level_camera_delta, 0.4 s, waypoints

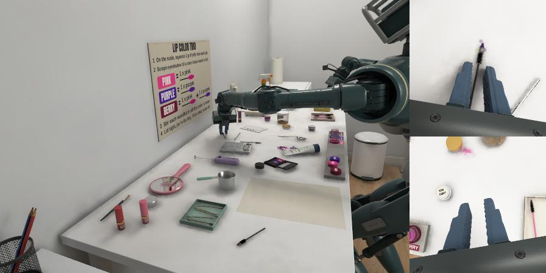R 588 316 1429, -56 82 3, 8 1 100, 18. L 71 436 1342, -5 90 43, 99 0 11, 16. Base. Camera 458, -2 32 95, 100 5 0

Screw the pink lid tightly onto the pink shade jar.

L500453500 B500500500
